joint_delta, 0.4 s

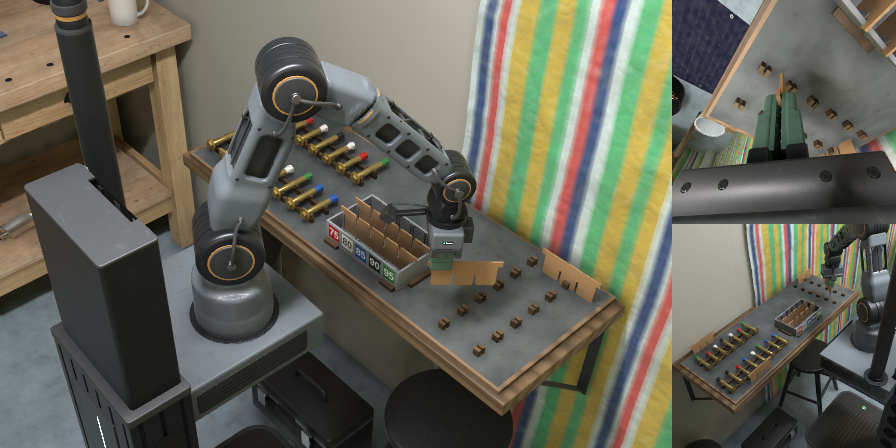R joints 30 14 121 0 45 11, 385 -184 147, 0 0 -100, 65 76 0, 2. Torso joints 541. Base. Camera -513 -939 1216, 50 58 -65, 76 -65 1

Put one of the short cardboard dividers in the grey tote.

R418469547504483400498
